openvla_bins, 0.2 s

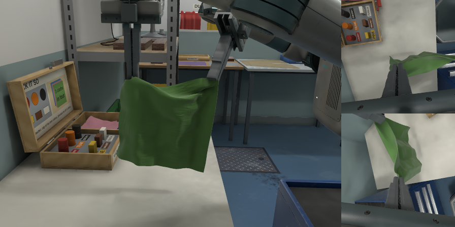R 103 -89 693, -36 89 -28, 40 41 82, 2. L -89 -92 692, -2 95 31, 100 3 -3, 2. Base. Camera 426, 1 -95 -31

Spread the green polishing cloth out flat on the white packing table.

128 128 128 128 128 128 6 128 128 128 128 128 128 6 128 128 128
